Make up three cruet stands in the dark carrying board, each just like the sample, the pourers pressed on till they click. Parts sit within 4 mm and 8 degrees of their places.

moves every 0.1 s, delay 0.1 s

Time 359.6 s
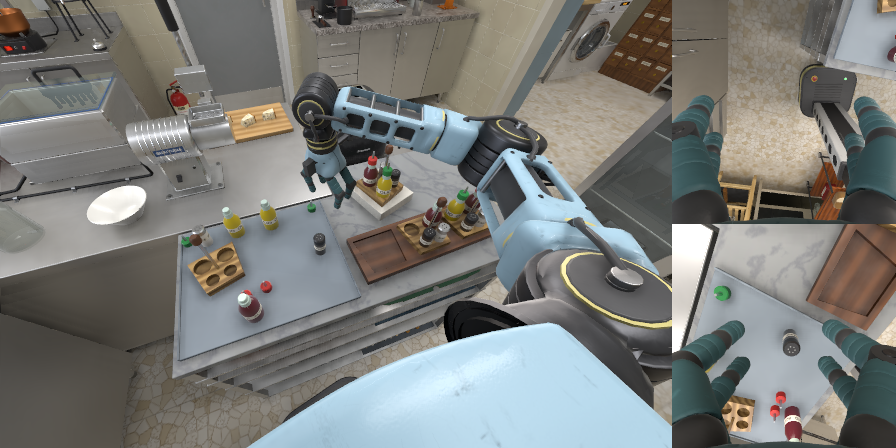C553 R491609359508599508581499441064t518460631i519540631m481540631r481460631e560564333 L385567256500600500587500549111t519566631i519434631m481434631r481566631e395519180 E470552

R420520507504459500500
R422521507504459500500
R427521507505462501500
R436522506504467501500
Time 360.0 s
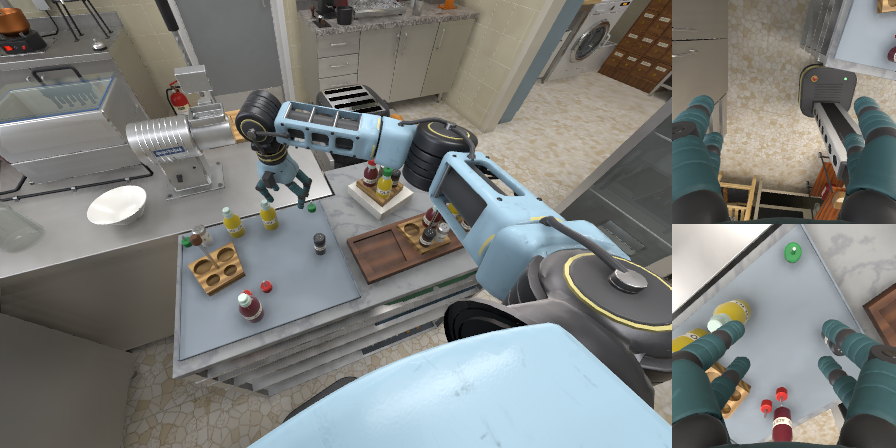C553 R468615362504599513597499478064t518460631i519540631m481540631r481460631e543565334 L385567256500600500587500549111t519566631i519434631m481434631r481566631e396519180 E470552

R454521505504477501500
R473520503503486501500
R488514502
hold
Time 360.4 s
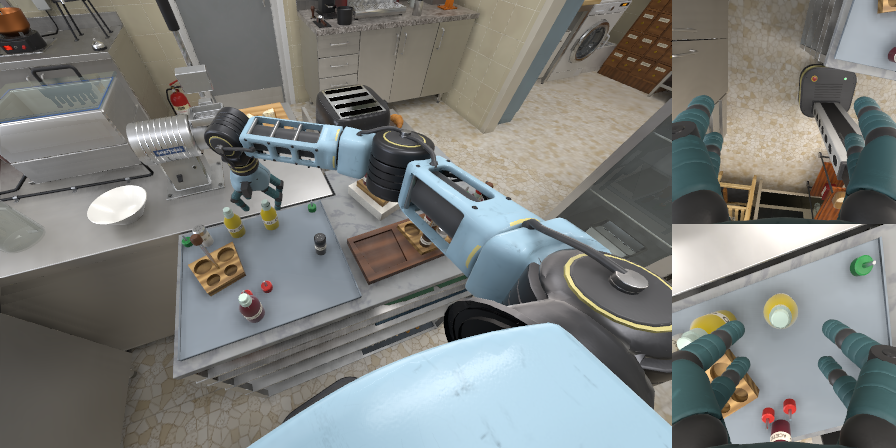C553 R453622363501599517600499503064t518460631i519540631m481540631r481460631e527566330 L385568256500600500587500549111t519566631i519434631m481434631r481566631e396519180 E470552

hold
hold
hold
hold
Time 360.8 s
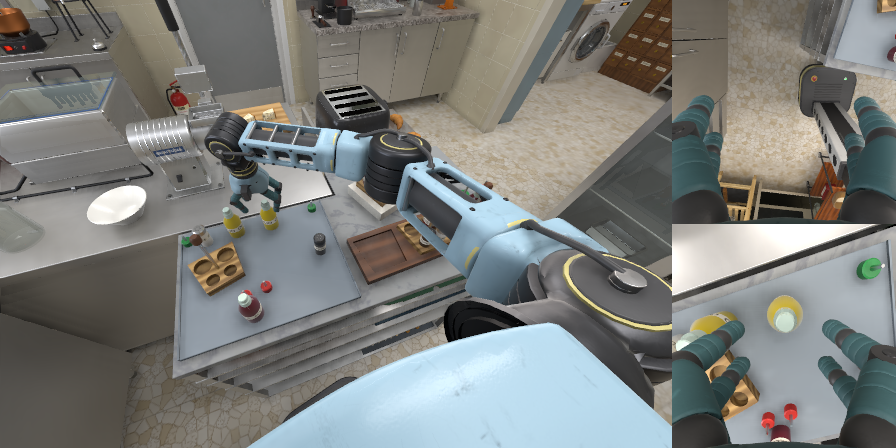C553 R452623363500598518600500504064t518460631i519540631m481540631r481460631e525567329 L385567256500600500587500549111t519566631i519434631m481434631r481566631e396519180 E470552

hold
R503500500
hold
R503500500
hold
